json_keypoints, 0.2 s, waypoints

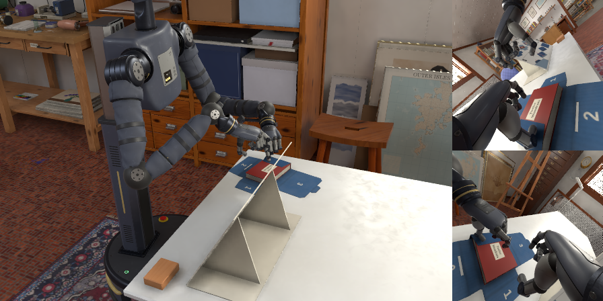R 472 -108 875, 19 13 -97, 93 30 22, 38, tips 15 10 115, 15 83 116, 6 43 74, -10 40 66, -22 39 60. L 497 -9 791, 21 -42 -88, -23 86 -46, 41, tips 13 -8 113, 15 -84 116, 6 -44 74, -10 -40 66, -21 -39 60. Base. Camera 830 -1519 1666, -28 84 -47, 96 29 -4
{"right": {"points": [449.3, -123.3, 991.8, 444.7, -117.1, 868.6, 498.8, -99.3, 881.3], "thumb": [14.7, 10.0, 114.8], "index": [15.3, 83.4, 115.7], "middle": [5.9, 43.3, 74.1], "ring": [-9.8, 40.2, 66.1], "little": [-21.6, 39.3, 59.6]}, "left": {"points": [471.2, 41.6, 896.8, 489.5, 17.8, 776.6, 503.7, -34.9, 805.0], "thumb": [13.1, -7.6, 113.1], "index": [15.2, -84.2, 116.0], "middle": [5.9, -44.0, 74.0], "ring": [-9.6, -39.9, 66.0], "little": [-21.4, -39.5, 59.7]}, "base": [0.0, 0.0, 0.000]}

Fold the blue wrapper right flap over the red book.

{"right": {"points": [443.0, -140.5, 975.5, 443.2, -131.4, 852.3, 493.7, -106.1, 868.2], "thumb": [15.4, 9.8, 114.3], "index": [15.3, 83.5, 115.2], "middle": [5.9, 43.3, 74.0], "ring": [-9.5, 40.1, 66.5], "little": [-21.0, 39.5, 59.4]}, "left": {"points": [460.6, 41.1, 888.6, 488.7, 22.3, 768.4, 498.4, -38.1, 799.8], "thumb": [13.1, 0.4, 113.1], "index": [15.1, -84.5, 116.4], "middle": [5.9, -44.0, 73.9], "ring": [-9.7, -39.9, 66.0], "little": [-21.2, -39.0, 60.3]}, "base": [0.2, 0.0, 0.001]}
